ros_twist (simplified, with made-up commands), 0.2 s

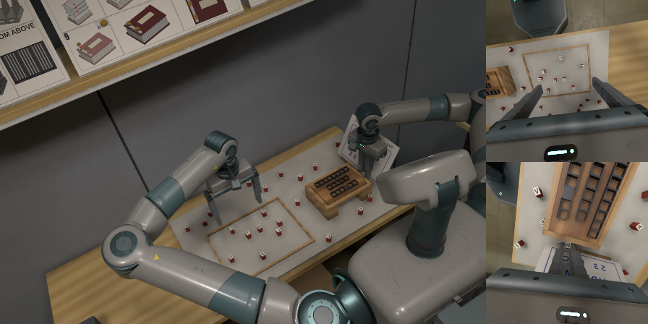R 533 -275 883, 1 0 -100, 99 15 1, 14. L 528 214 1040, 0 0 -100, -2 100 0, 128. Base. Camera -229 418 1968, 69 -23 -69, -46 -87 -17

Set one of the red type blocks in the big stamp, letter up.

right_twist: {linear: {x: 0.003, y: 0.023, z: 0.156}, angular: {x: 0.02, y: 0.04, z: 0.28}}
right_gripper: {position: 0.008}
left_twist: {linear: {x: 0.000, y: 0.000, z: 0.000}, angular: {x: 0.00, y: 0.00, z: 0.00}}
left_gripper: {position: 0.128}
cmd_vel: {linear: {x: 0.000, y: 0.000}, angular: {z: 0.00}}
